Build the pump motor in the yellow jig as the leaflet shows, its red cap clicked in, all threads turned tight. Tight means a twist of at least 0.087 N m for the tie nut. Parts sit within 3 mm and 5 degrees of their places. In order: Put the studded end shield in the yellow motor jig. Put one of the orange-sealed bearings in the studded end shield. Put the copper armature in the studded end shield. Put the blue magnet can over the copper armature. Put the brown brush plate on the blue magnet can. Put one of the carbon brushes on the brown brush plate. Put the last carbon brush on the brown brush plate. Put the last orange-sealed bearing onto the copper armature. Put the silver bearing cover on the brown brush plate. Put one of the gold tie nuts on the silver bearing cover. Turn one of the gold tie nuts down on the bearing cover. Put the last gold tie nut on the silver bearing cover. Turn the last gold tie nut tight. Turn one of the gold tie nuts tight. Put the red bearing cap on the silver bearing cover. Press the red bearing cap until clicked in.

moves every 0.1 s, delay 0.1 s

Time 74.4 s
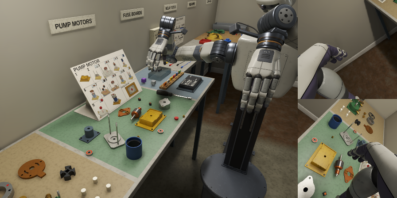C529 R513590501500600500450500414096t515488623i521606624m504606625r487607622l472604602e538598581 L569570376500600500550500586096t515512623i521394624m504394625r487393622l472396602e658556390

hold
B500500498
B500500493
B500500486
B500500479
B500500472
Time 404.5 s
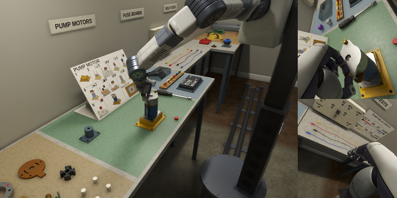C529 R677530642500600500428500569096t515488623i521606624m504606625r487607622l472604602e748538599 L496618460499600500468500405000t518465606i519445608m506455562r490457556l479458551e540515415

L501500500500544500500
L501500500499544500500
L501500500499544500500
L501500499499544500500
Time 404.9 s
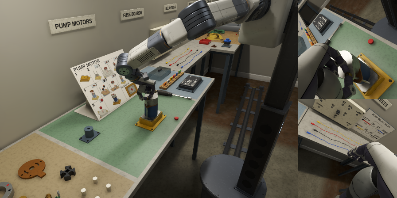C529 R677530642500600500428500569096t515488623i521606624m504606625r487607622l472604602e748538599 L496618460500600500422500437001t519465606i519445608m506455562r490457556l479458551e535526420

L501500499500544500500
L501500499500544500500e490509515
L501501499500544500500
L501501498499544500500
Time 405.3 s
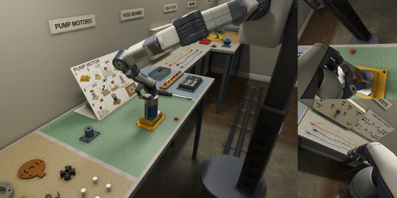C529 R677530642500600500428500569096t515488623i521606624m504606625r487607622l472604602e748538599 L497618460500600501401500490001t520465606i519444609m506455562r490457556l479458551e532532426

L500501497499544500500
L500501497499541501500
L499500498500533500500
L499500498500523500500
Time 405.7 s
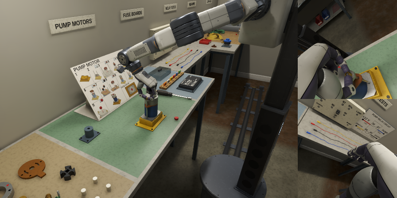C529 R678530642500600500428500569096t515488623i521606624m504606625r487607622l472604602e748538599 L497618460500600500411500545000t519465606i519444609m506455562r490457556l479458551e530533429

hold
L499500499500504501500
hold
hold
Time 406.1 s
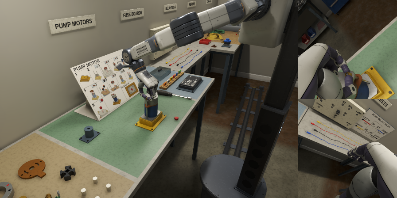C529 R678530642500600500428500569096t515488623i521606624m504606625r487607622l472604602e748538599 L497618460500600499422501562000t519465606i519444609m506455562r490457556l479458551e530533429

Lt499488493i503515490
Lt499494497i501507496
Lt500501500i500499500
Lt500503500i500497500
Lt500505500i500495500
